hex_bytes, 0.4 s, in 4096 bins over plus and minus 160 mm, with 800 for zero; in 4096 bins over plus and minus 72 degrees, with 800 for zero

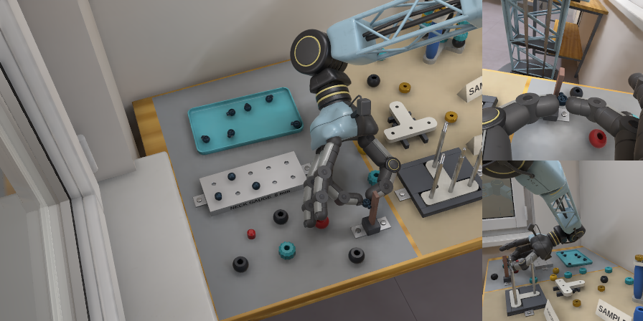R 144 868 587, 22 40 -89, -94 -16 -30, 7, tips 0 -17 159, 30 94 176, 0 14 160, -30 94 176. Base. Camera 1715, -6 78 62, 100 8 0

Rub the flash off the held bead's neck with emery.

77280A81F800800800FFF800800800800800800800800800800800800800800800
